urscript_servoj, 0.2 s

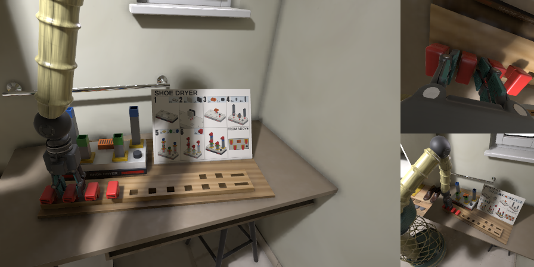R joints 125 -5 23 128 -97 -16 87, 494 -29 74, 0 0 -100, 48 -88 0, 44. Torso joints 711. Camera 72 -561 633, 83 24 -51, 32 -95 6
servoj([2.1863, -0.0951, 0.3982, 2.2399, -1.6992, -0.2708, 1.5143])
rq_move(154)
set_torso([0.711])

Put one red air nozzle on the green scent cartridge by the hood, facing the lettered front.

servoj([2.1662, -0.0895, 0.3988, 2.2343, -1.7450, -0.2828, 1.5526])
